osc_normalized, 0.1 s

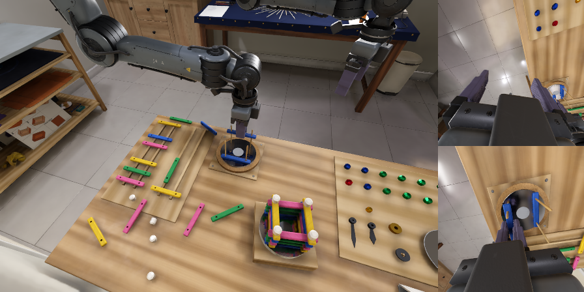R 418 11 86, -1 -1 -100, 46 -89 0, 13. L 594 269 220, 0 0 -100, 0 -100 0, 94. Base. Camera 705 -351 556, -48 44 -76, 70 71 -3

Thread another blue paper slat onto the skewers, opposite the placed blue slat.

[-0.001, -0.001, -0.084, 0.002, -0.004, 0.000, 0.79, 0.000, 0.000, 0.000, 0.000, 0.000, 0.000, -1.00, 0.000, 0.000, 0.000]
